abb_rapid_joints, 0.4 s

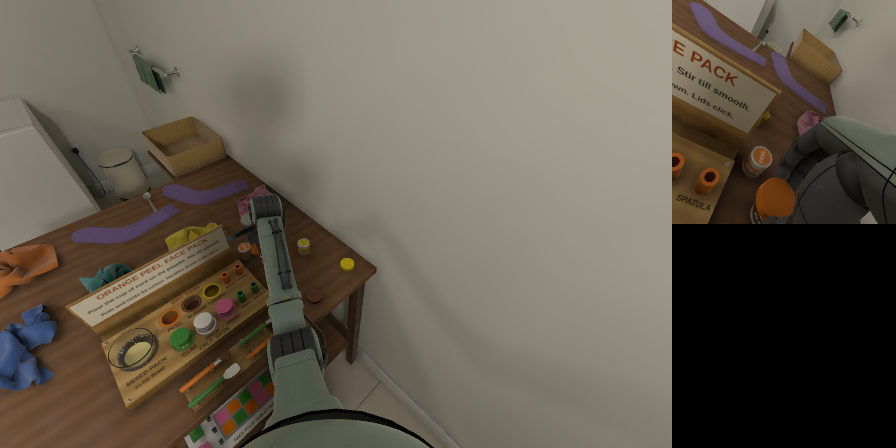R joints -17 36 78 9 -79 -14, 742 250 109, -1 -1 -100, 85 52 -2, 40, tips 19 26 149, 30 85 150, 8 84 150, -13 52 67. Torso joints 630. Base. Head 0 44. Camera 112 0 814, 72 0 -70, 0 -100 0
MoveAbsJ [-16.7,35.8,78.1,8.9,-78.9,-13.9], vmax, fine, tool0;
g_MoveTo 39.6;
Set_thumb [19.0,25.6,148.6];
Set_index [30.4,84.9,150.0];
Set_middle [8.4,83.8,149.6];
Set_ring [-13.3,52.0,67.4];
Set_torso [629.6];
Set_base [0.0,0.0,0.0];
Set_head [0.0,44.1];

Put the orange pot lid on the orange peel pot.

MoveAbsJ [-20.1,45.4,60.5,6.4,-69.6,-10.8], vmax, fine, tool0;
g_MoveTo 24.8;
Set_thumb [22.0,54.2,140.8];
Set_index [28.1,67.9,145.2];
Set_middle [8.3,73.7,146.4];
Set_ring [-13.3,52.0,67.5];
